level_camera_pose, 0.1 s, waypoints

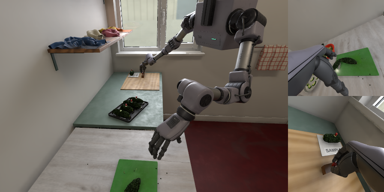R -30 603 1710, 0 100 0, -64 0 77, 11, tips 15 34 125, 22 61 125, 5 59 126, -11 40 66, -27 38 59. L 71 435 412, 0 100 0, 93 0 37, 96, tips 15 12 123, 26 -105 124, 5 -106 125, -16 -106 122, -40 -102 103. Base. Camera 674, -1 47 88, 100 3 0
R493651678500600500436500577011t500500500i500500500m500500500r500500500l500500500 L518609353500600500593500537096t500500500i500500500m500500500r500500500l500500500 B500500500

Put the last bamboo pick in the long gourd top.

R493651678500600500435500576000t500505500i500495500m500493500
